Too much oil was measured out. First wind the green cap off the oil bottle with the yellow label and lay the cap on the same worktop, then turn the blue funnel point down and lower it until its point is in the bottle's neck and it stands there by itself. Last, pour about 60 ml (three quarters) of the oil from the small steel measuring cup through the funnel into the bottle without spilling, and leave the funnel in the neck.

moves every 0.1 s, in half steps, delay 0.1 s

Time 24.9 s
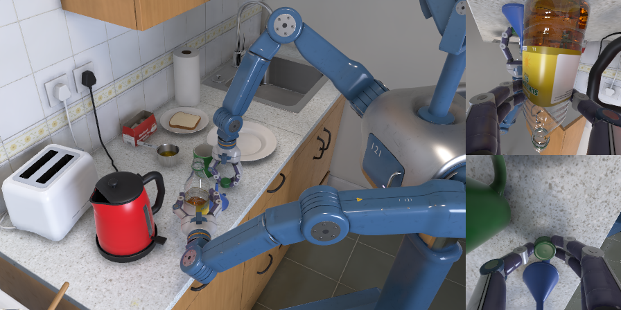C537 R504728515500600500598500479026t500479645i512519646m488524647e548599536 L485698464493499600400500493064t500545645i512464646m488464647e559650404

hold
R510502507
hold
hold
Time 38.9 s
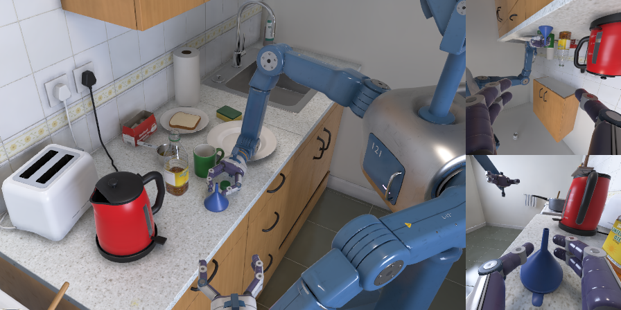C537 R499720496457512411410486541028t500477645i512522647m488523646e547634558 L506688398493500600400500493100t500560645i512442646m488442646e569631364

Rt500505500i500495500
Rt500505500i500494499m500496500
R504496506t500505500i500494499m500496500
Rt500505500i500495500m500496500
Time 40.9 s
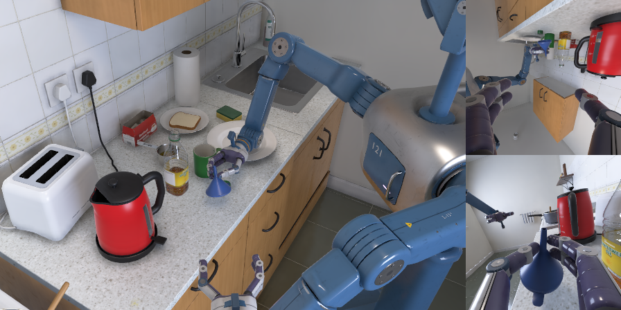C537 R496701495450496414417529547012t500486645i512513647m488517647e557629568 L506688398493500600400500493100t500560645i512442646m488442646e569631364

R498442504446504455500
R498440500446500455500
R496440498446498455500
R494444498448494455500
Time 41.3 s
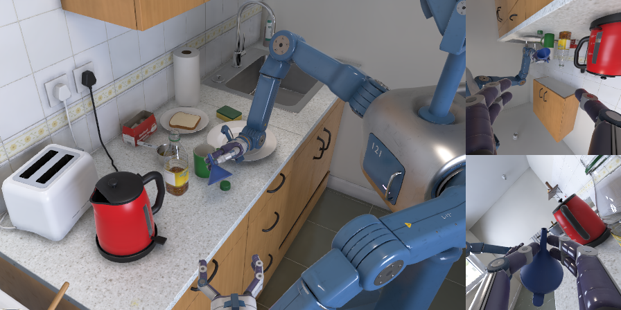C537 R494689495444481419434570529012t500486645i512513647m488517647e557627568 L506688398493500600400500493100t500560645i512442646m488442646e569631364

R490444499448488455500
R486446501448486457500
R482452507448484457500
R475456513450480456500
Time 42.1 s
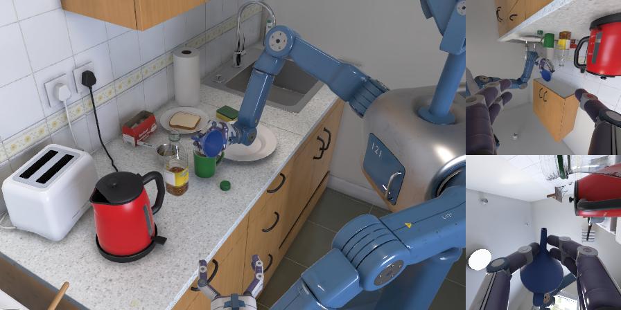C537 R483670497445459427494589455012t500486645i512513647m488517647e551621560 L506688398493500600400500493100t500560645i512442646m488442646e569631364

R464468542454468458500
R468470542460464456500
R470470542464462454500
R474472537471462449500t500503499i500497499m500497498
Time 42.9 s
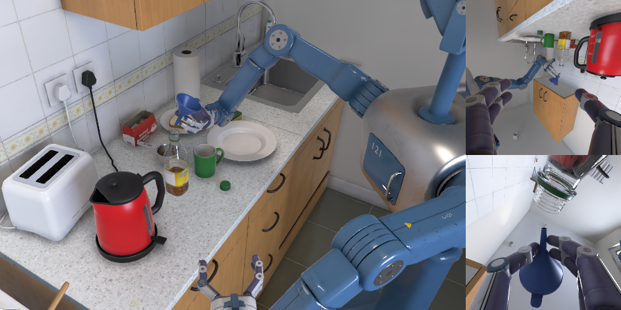C537 R470661509452463420571538440012t500486645i512513647m488516646e555620564 L506688398493500600400500493100t500560645i512442646m488442646e569631364

R491506526513490445500
R497506522512496461500
R501504518509500476500
R503500512505502488500
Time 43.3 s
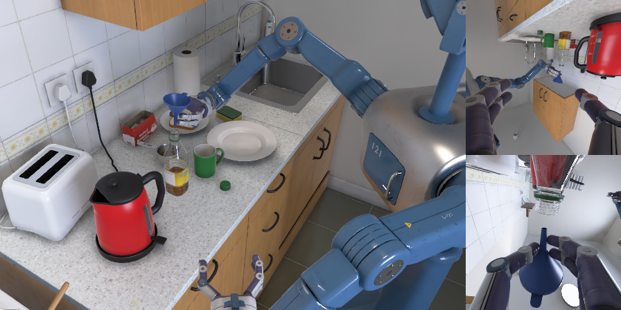C537 R467663513450485415584516448012t500486645i512513647m488516645e562618569 L506688398493500600400500493100t500560645i512442646m488442646e569631364

hold
R508496508
hold
hold
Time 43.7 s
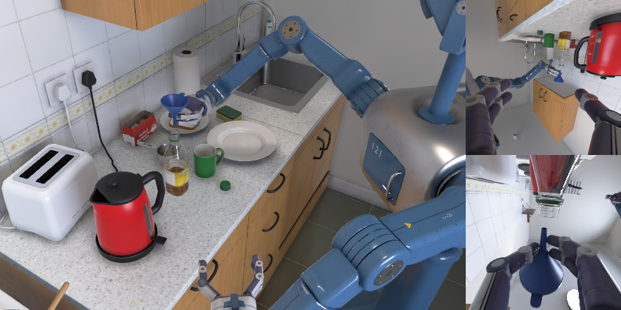C537 R466664514449488415584514448012t500486645i512513647m488516646e563619570 L506688398493500600400500493100t500560645i512442646m488442646e569631364

hold
R510496505
R510496503
hold
hold
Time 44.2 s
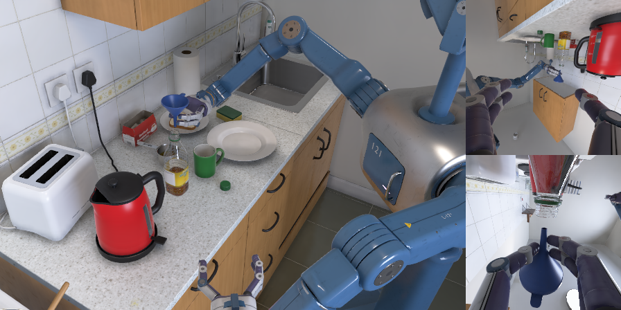C537 R466664513449488415584514448012t500486645i512513647m488516646e563618570 L506688398493500600400500493100t500560645i512442646m488442646e569631364

hold
R506500504
R504508498
R502516496m500498500
R504520498
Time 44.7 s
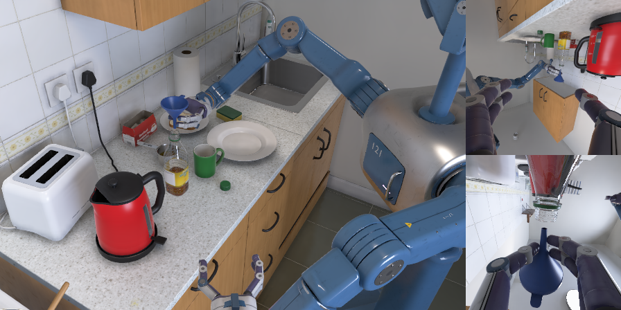C537 R466666512449488415584514448012t500486645i512513647m488516646e560618568 L506688398493500600400500493100t500560645i512442646m488442646e569631364

R504518502
R506512506
R508506506
hold
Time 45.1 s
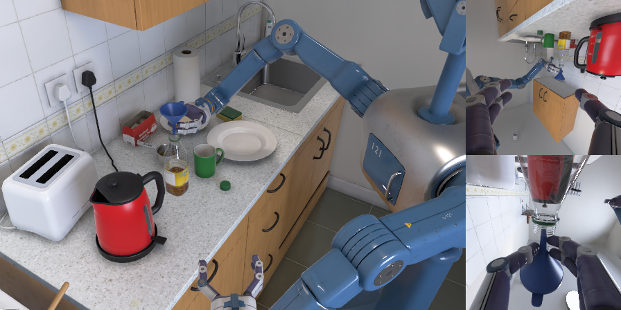C537 R465670511449488415584514448012t500486645i512513647m488516646e557619565 L506688398493500600400500493100t500560645i512442646m488442646e569631364

R506496508
hold
Rt500502499i500498499
R508496506t500501500i500499500m500499500
Rt500499500i500501500m500501500
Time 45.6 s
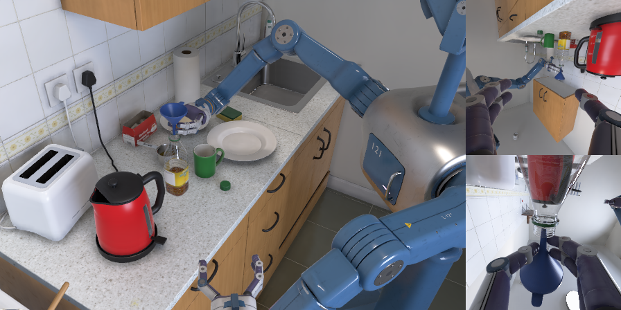C537 R466670511449488415584514448012t500486645i512513647m488516646e557619565 L506688398493500600400500493100t500560645i512442646m488442646e569631364

R508496506t500497500i500503500m500504500
R506498506t500495500i500505500m500506500
R506500506t500487500i500513500m500512500
R506500508t500489500m500509500
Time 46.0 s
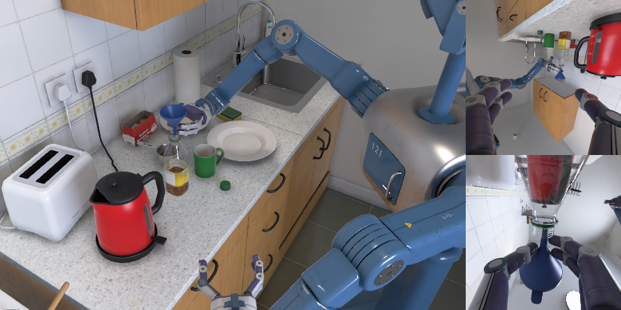C537 R466671511449488415584514448024t500480646i512519647m488523646e557619565 L506688398493500600400500493100t500560645i512442646m488442646e569631364

R506500508i500508500m500504500
R506500508
R506500506
R504500506
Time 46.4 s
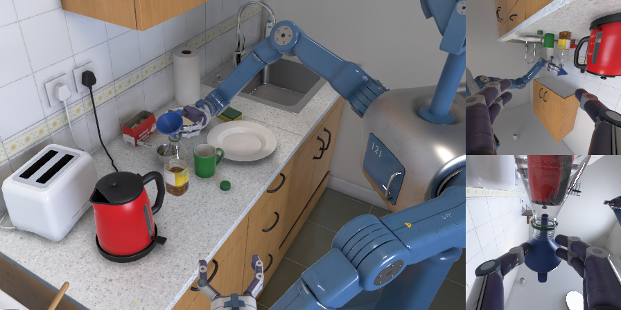C537 R466672511449488415584514448038t500472646i512527647m488527646e556620565 L506688398493500600400500493100t500560645i512442646m488442646e569631364

hold
R506498508
hold
hold
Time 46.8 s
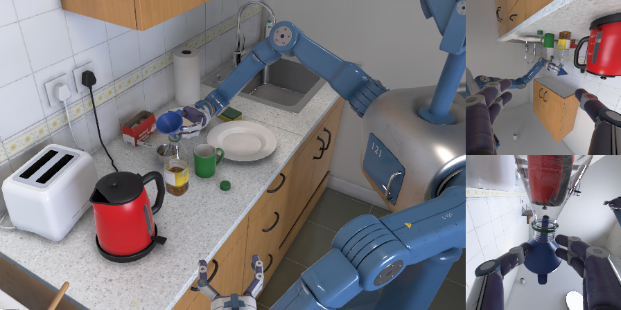C537 R465672511449488415584514448038t500472646i512527647m488527646e556620564 L506688398493500600400500493100t500560645i512442646m488442646e569631364

R506496506
R506496506t500498500i500503500m500502500
R511498513
R515498519t500498500i500502500
R515504521
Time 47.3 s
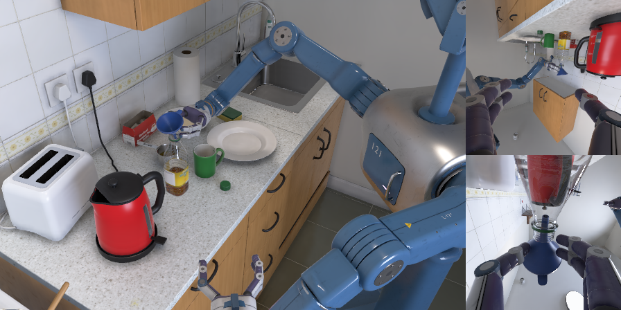C537 R466672512449488415584514448041t500470646i512529647m488528646e557620566 L506688398493500600400500493100t500560645i512442646m488442646e569631364

R513510519
R511514513m500501500
R508512506
hold
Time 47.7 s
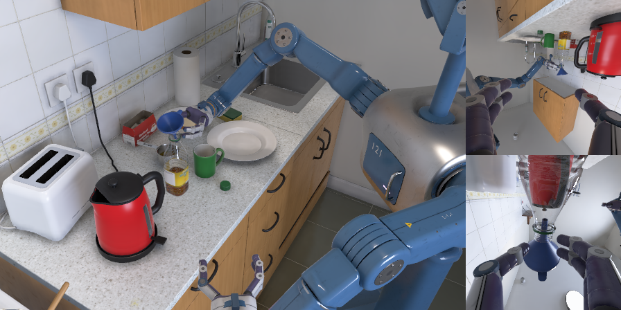C537 R467675514449488415584514448042t500470646i512529647m488529646e556622566 L506688398493500600400500493100t500560645i512442646m488442646e569631364

R506500506
R506496508
hold
hold
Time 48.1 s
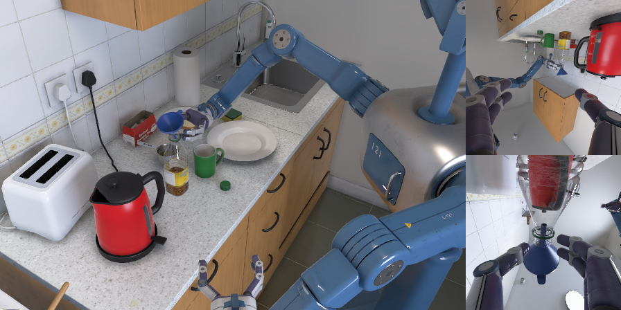C537 R467676514449488415584514448042t500470646i512529647m488529646e556622565 L506688398493500600400500493100t500560645i512442646m488442646e569631364

hold
hold
R504494508
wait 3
R502496498
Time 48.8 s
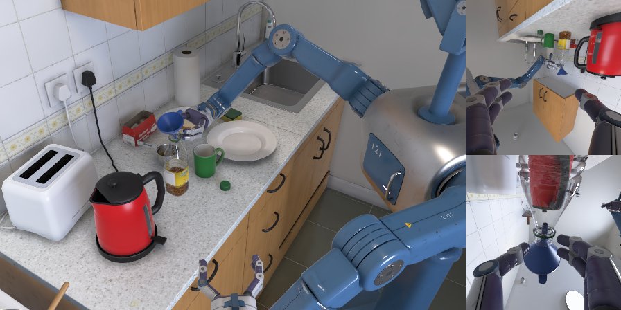C537 R467676514449488415584514448042t500470646i512529647m488529646e556622565 L506688398493500600400500493100t500560645i512442646m488442646e569631364

R497496490
R493496484
R493496482
R495490486
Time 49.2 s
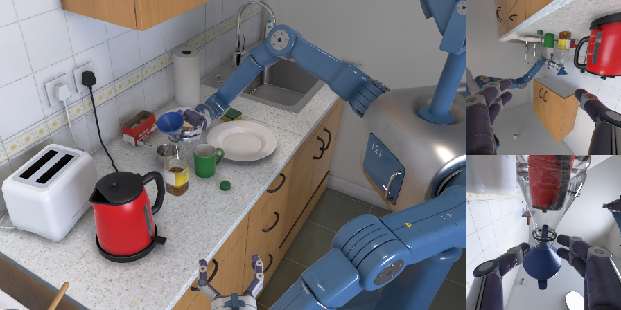C537 R465676511449488415584514448042t500470646i512529647m488529646e553621561 L506688398493500600400500493100t500560645i512442646m488442646e569631364

R502482496
R506476506500500500500
R509478512
R511486517
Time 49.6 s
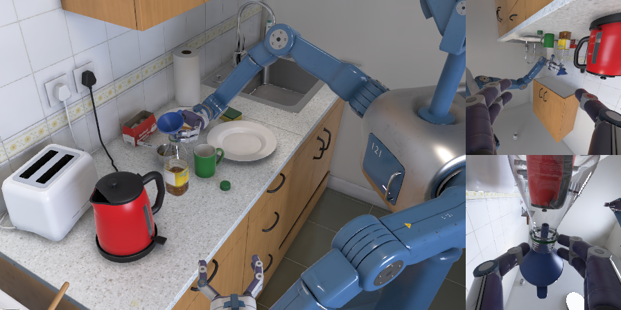C537 R464673509450488414585514448042t500470646i512529647m488529646e554620562 L506688398493500600400500493100t500560645i512442646m488442646e569631364

R513494519
R513504517
R511510513
R508514510
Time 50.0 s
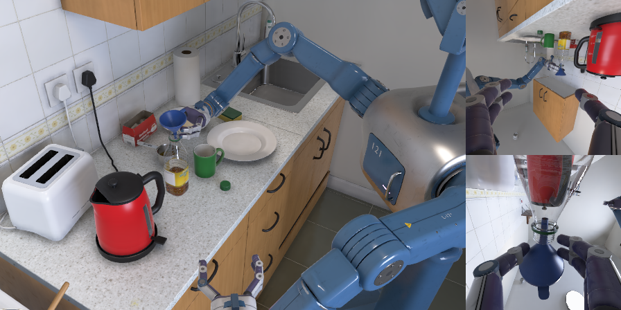C537 R465673511450488414585514448042t500470646i512529647m488529646e555621563 L506688398493500600400500493100t500560645i512442646m488442646e569631364

R506514508
hold
R506500506
hold
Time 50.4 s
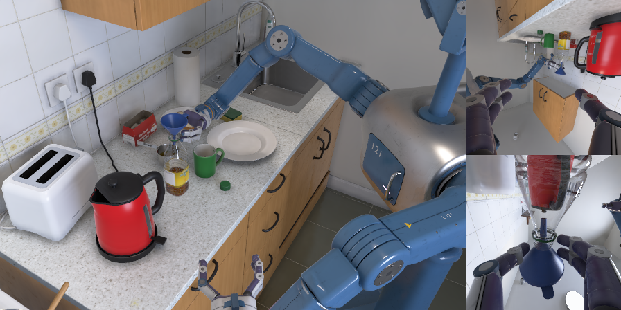C537 R466676512450488414585514448042t500470646i512529647m488529646e554622562 L506688398493500600400500493100t500560645i512442646m488442646e569631364

hold
R513494517t500494500i500506500m500506500
R522494533t500482500i500518500m500518500
R535496556504500500500t500471500i500529500m500529500
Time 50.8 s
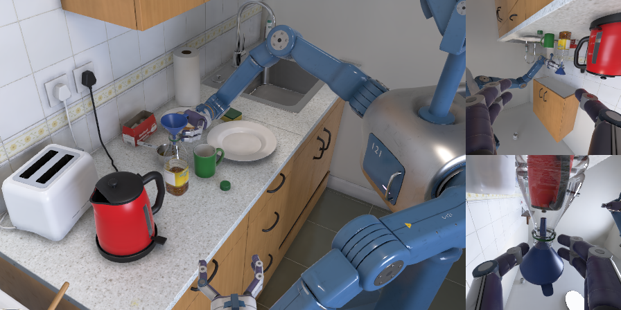C537 R467676514450488414585514448055t500463646i512535647m488535647e556622565 L506688398493500600400500493100t500560645i512442646m488442646e569631364

R542498572510498503500t500477499
R527506567535490516500t500486499i500515499
R507516550560482529500
R490520535572476532500
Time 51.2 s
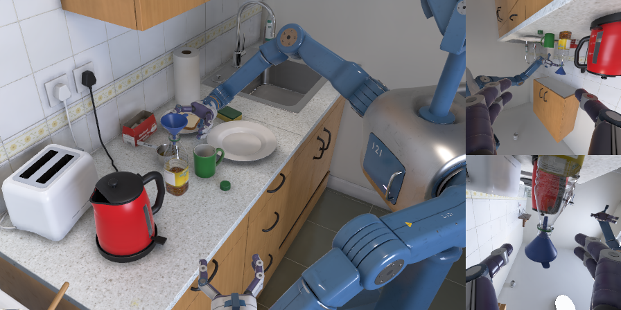C537 R471679526457502410585535460101t500441645i512559647m488559646e562625572 L507688398493500600400500493100t500560645i512442646m488442646e569631364

R485522529576474532500t500499500
R485522529576470532500
R490522531574468532500
R490524531574466530500
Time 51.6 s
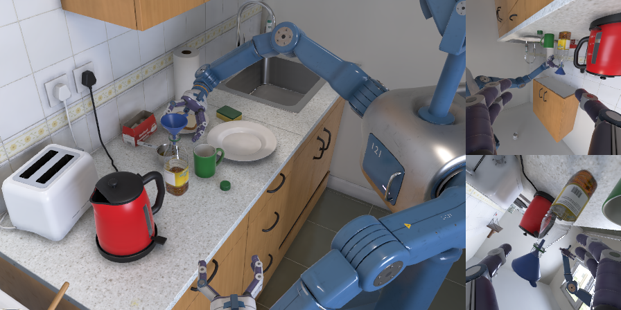C537 R467686532471542414576565506102t500440645i512559647m488559646e556620564 L506688398493500600400500493100t500560645i512442646m488442646e569631364

R489526529574466528500
R487528529573462526500
R487530527571458524500
R487538529569454523500
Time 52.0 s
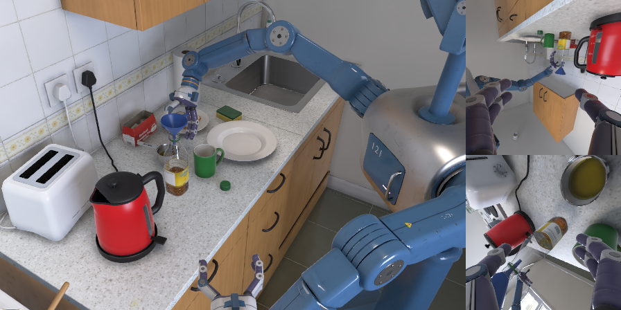C537 R462693538481576438553561559103t500440645i512559647m488559646e550616556 L506688398493500600400500493100t500560645i512442646m488442646e569631364

R490544531569452521500
R490546533567450519500
R492548532567448517500
R492546530561450513500
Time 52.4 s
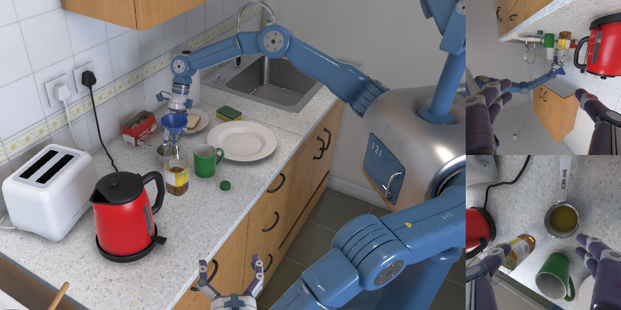C537 R458704544485595473516529594103t500440645i512559647m488559646e544615546 L506688398493500600400500493100t500560645i512442646m488442646e569631364

R493540526553456509500
R497526520536468506500
R503514514524480505500
R508504510512490503500
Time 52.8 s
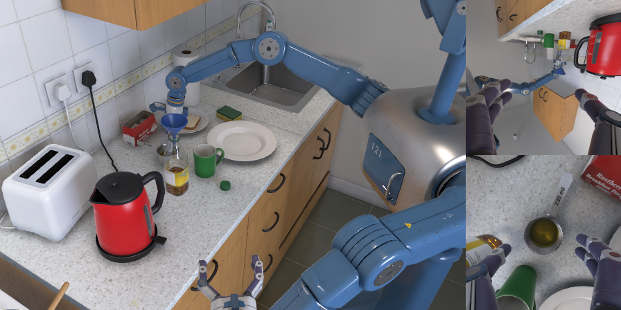C537 R455711548484599497489501599103t500440645i512559647m488559646e541616540 L506688398493500600400500493100t500560645i512442646m488442646e569631364

hold
hold
hold
R508510506t500506500i500495500m500494500
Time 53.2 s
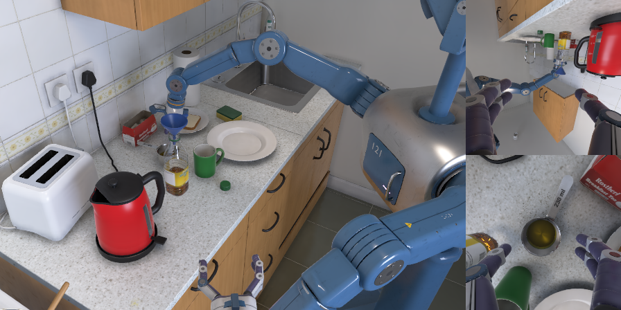C537 R455711549483599498487500599103t500440645i512559647m488559646e541616540 L506688398493500600400500493100t500560645i512442646m488442646e569631364

R506524506
R504542504i500495500m500494500
R502552502i500495500m500494500
R506548502i500495500m500494500
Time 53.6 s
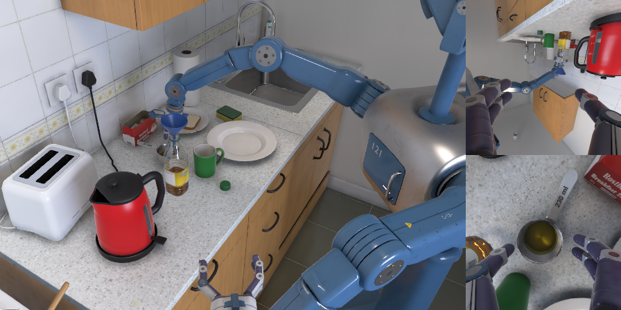C537 R453720549484599498487500599091t500445645i512554647m488552646e538623538 L506688398493500600400500493100t500560645i512442646m488442646e569631364

R510534501500502500500t500502500i500495500m500494500
R512514503t500503500i500495500m500494500
Rt500504500i500495500m500494500
R512494505t500504500i500495500m500494500
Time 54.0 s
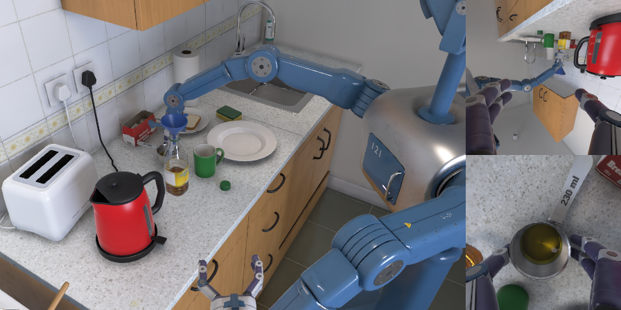C537 R453725548484599498488500599082t500448645i512548647m488545646e537627536 L506688398493500600400500493100t500560645i512442646m488442646e569631364

Rt500504500i500495500m500494500
Rt500504500i500495500m500495500
Rt500499500i500495500m500495500
Ri500495500m500499500
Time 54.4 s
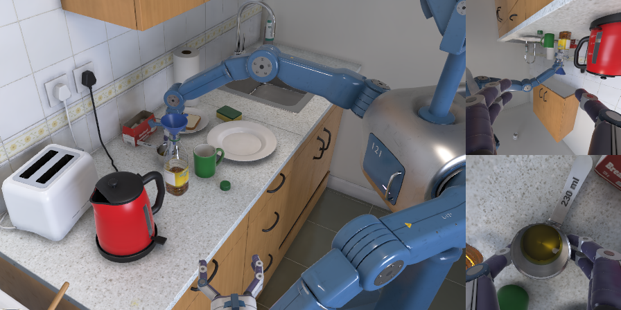C537 R453725548483599498488500599073t500451645i512542647m488540646e537627536 L506688398493500600400500493100t500560645i512442646m488442646e569631364

Ri500495500
Ri500495500
Ri500495500
Rt500509500i500496500m500496500
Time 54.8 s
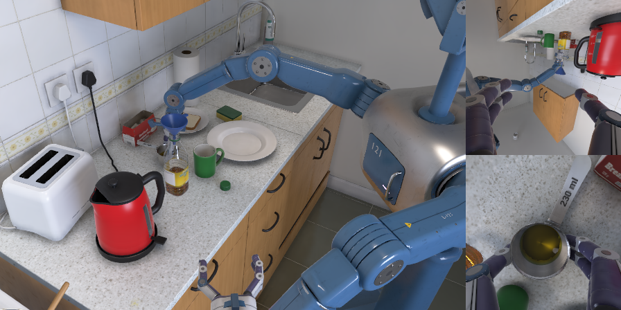C537 R453725548483599498488500599073t500449645i512538647m488540646e537627537 L506688398493500600400500493100t500560645i512442646m488442646e569631364

Rt500516500i500492499m500491499
Rt500521498i500488498m500487498
Rt500518499i500487498
R514496503t500518498i500485497m500485498
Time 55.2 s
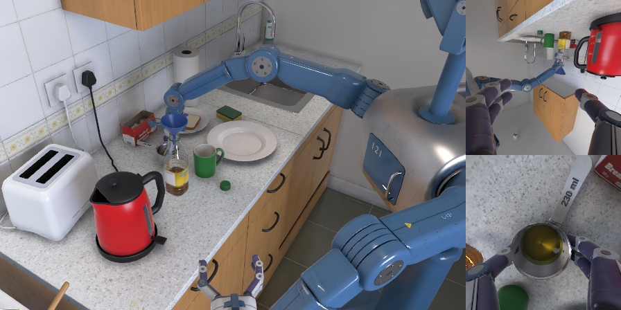C537 R453725548483599498488500599069t500453645i512539647m488539646e537627536 L506688398493500600400500493100t500560645i512442646m488442646e569631364

R514488503
R514478503
R512458503
R514440499500504500500
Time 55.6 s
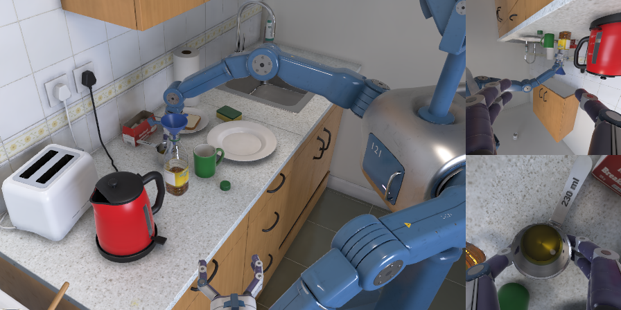C537 R452721548483599498488500599068t500453645i512539647m488539646e538625537 L506688398493500600400500493100t500560645i512442646m488442646e569631364

R513420489498510500500
R515410481496516498500
R517402473494520498500
R516400469494522498500
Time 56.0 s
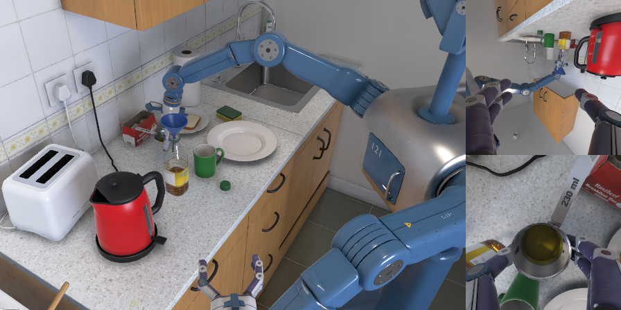C537 R452704544483598496497503600068t500453645i512539647m488539646e542613538 L506688398493500600400500493100t500560645i512442646m488442646e569631364

R508398468500526500500
R496402464508526502500
R477420451516516507500
R467442438520502509500
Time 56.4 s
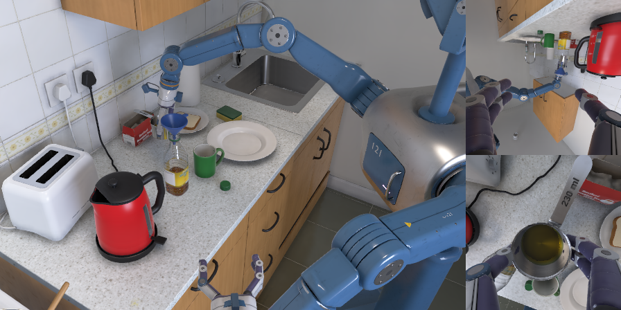C537 R449684535480598503512500599068t500453645i512539647m488539646e544603531 L506688398493500600400500493100t500560645i512442646m488442646e569631364

R466448428519490511500
R476446425511482513500
R488436428505476514500
R503428434503472512500
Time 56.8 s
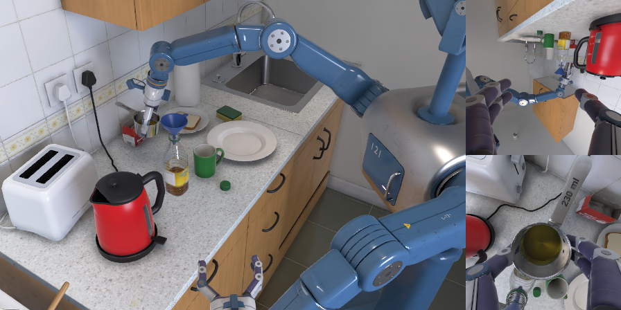C537 R440672520470595509501491600068t500453645i512539647m488539646e543600519 L506688398493500600400500493100t500560645i512442646m488442646e569631364

R513422439499468510500
R523422443496462508500
R532430452494456506500
R540442462494450504500
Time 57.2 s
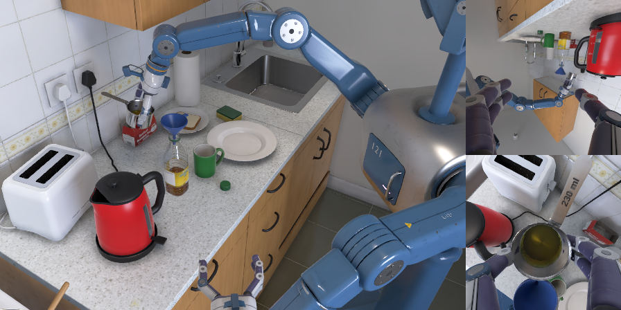C537 R441654506461592498474491596068t500453645i512539647m488539646e550590516 L506688398493500600400500493100t500560645i512442646m488442646e569631364

R547464476492450500500
R547480486490448499500
R544496494488448501500
R542504496486448503500
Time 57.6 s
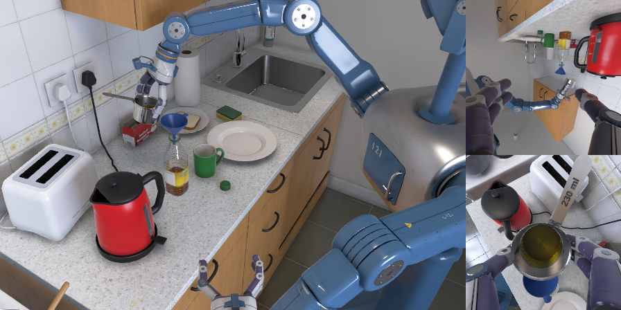C537 R449649501465591478441496580068t500453645i512539647m488539646e556585522 L506688398493500600400500493100t500560645i512442646m488442646e569631364

R542510496484450505500
R538512498484454507500
R532508500481462511500
R524506503477472515500
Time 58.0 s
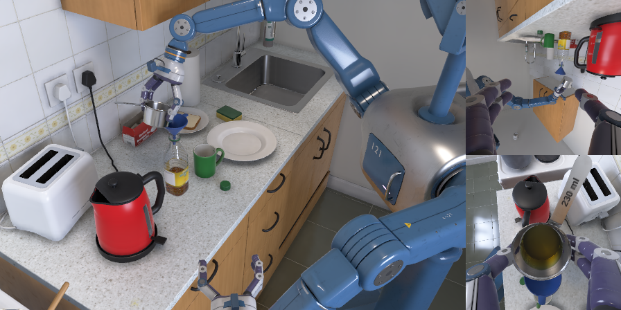C537 R456651499471585457417500556068t500453645i512539647m488539646e558585531 L506688398493500600400500493100t500560645i512442646m488442646e569631364

R516502505479486513500
R510498507484496509500
R506496506492502504500
hold
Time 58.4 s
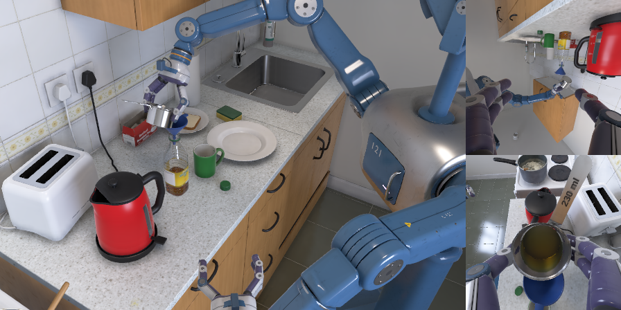C537 R457652499468577445414500551068t500453645i512539647m488539646e560586538 L506688398493500600400500493100t500560645i512442646m488442646e569631364

hold
hold
hold
hold
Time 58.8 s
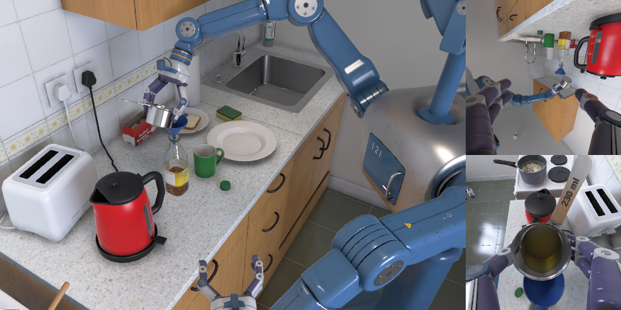C537 R457652499468577445414500551068t500453645i512539647m488539646e560586538 L506688398493500600400500493100t500560645i512442646m488442646e569631364

hold
hold
hold
hold
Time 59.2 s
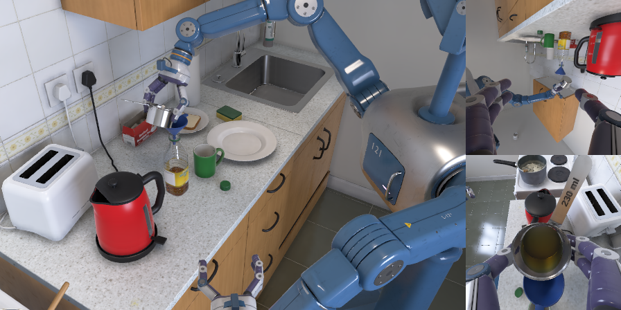C537 R457652499468577445414500551068t500453645i512539647m488539646e560586538 L506688398493500600400500493100t500560645i512442646m488442646e569631364

hold
hold
hold
hold
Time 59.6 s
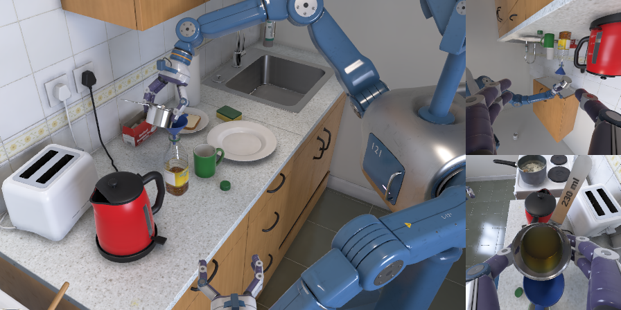C537 R457652499468577445414500551068t500453645i512539647m488539646e560586538 L506688398493500600400500493100t500560645i512442646m488442646e569631364

hold
hold
hold
hold
